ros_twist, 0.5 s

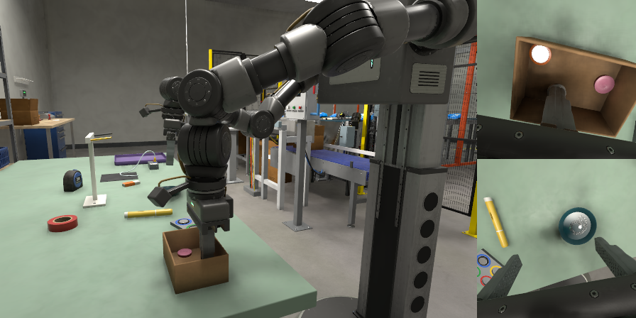R 657 -170 133, 10 -1 -100, -10 -99 0, 110. L 640 264 21, 0 0 -100, 5 -100 0, 0. Camera 745 738 293, -32 -93 -18, -95 33 1

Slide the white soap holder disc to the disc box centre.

right_twist: {linear: {x: 0.000, y: 0.000, z: 0.000}, angular: {x: 0.00, y: 0.00, z: 0.00}}
right_gripper: {position: 0.110}
left_twist: {linear: {x: 0.010, y: -0.005, z: -0.005}, angular: {x: 0.00, y: 0.00, z: 0.00}}
left_gripper: {position: 0.000}
